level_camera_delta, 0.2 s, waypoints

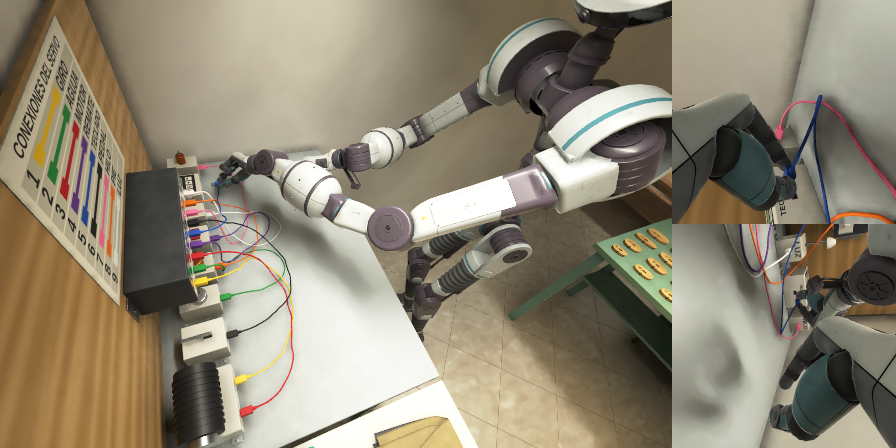R -5 774 913, -30 65 70, -93 -4 -36, 12, tips 21 36 153, 23 81 155, 9 55 93. L -298 798 820, -72 65 -26, 37 4 -93, 2, tips 20 -41 153, 25 -71 156, 9 -56 79. Base. Camera 869, 11 76 64, 99 -14 0

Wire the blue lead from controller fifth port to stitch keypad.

R500501499500500500499t500500500i500500500m500500500 L481514492500500500498t502487496i502513496m500500500 B500500500
